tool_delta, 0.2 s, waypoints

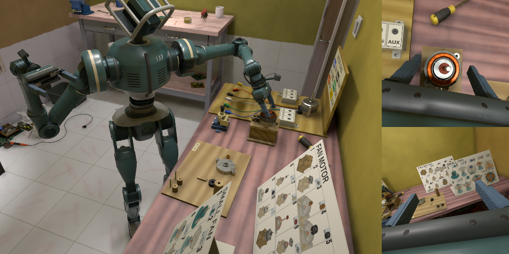R -427 424 826, 84 7 -53, -53 2 -85, 110. L 384 650 1077, 48 84 -27, -47 -2 -88, 90. Base. Camera 804, 2 57 82, 100 -3 0

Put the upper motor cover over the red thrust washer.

R500500500 L504500491500500500500
